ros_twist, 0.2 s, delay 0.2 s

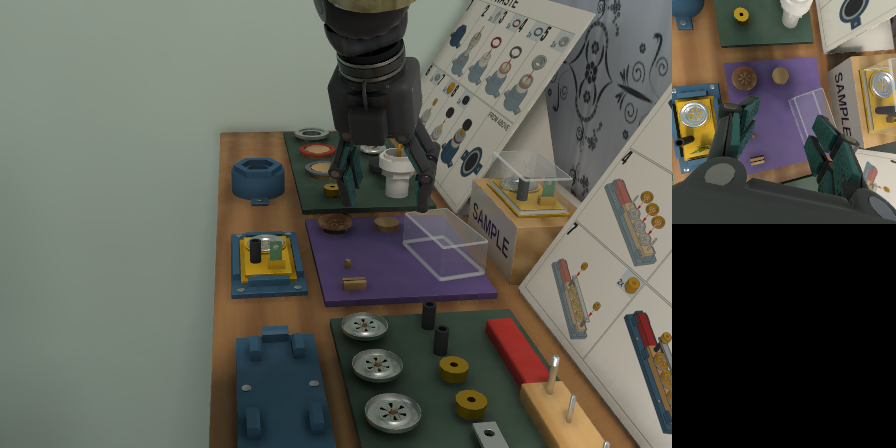R 593 321 100, 19 34 -92, 93 -36 6, 69. Camera 476 -387 369, 8 91 -41, 100 -8 2

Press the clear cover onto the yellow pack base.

twist: {linear: {x: 0.079, y: 0.016, z: -0.007}, angular: {x: -0.10, y: 0.04, z: 0.68}}
gripper: {position: 0.077}
